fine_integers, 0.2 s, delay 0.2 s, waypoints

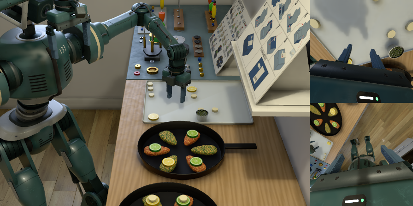R 346 -67 475, 0 0 -100, 0 -100 0, 110. L 339 441 67, 1 0 -100, 100 9 1, 54. Base. Camera 1304 -783 1014, -56 63 -53, 75 66 -1
34591,-6688,47515,31412,1,2,11000,33902,44109,6708,21222,23129,85,5421,0,0,0

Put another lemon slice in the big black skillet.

34599,-6700,47459,31409,1,3,11000,31634,37357,5375,21917,22469,84,5421,-21,16,-4
